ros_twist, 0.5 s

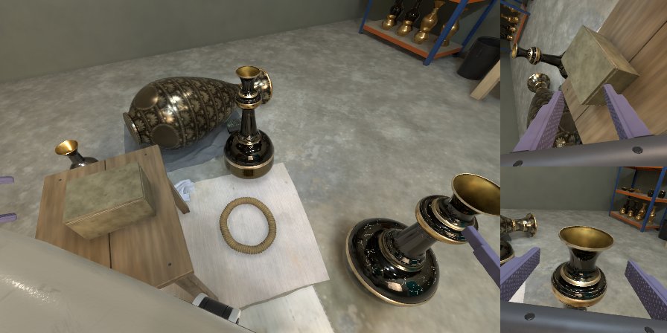R 481 -386 569, 95 26 -20, 26 -97 0, 128. L 194 535 632, 73 -35 -58, -67 -24 -70, 60. Head 20 50. Camera 142 27 993, 60 22 -76, 34 -94 0

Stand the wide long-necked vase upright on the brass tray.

right_twist: {linear: {x: -0.005, y: 0.002, z: -0.012}, angular: {x: 0.00, y: 0.00, z: 0.00}}
right_gripper: {position: 0.128}
left_twist: {linear: {x: 0.000, y: 0.000, z: 0.000}, angular: {x: 0.00, y: 0.00, z: 0.00}}
left_gripper: {position: 0.060}
head: {pan: 0.00, tilt: 0.00}
